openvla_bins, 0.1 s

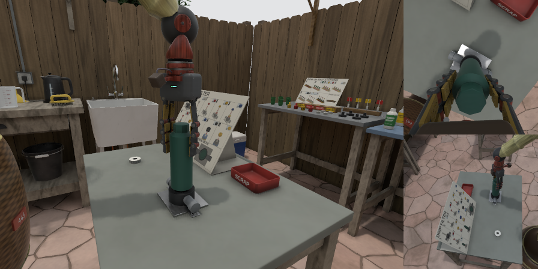R -53 29 548, -2 96 27, 88 14 -46, 57. Base. Camera 338, 2 -96 -27

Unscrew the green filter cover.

128 128 128 128 87 117 93 128 128 128
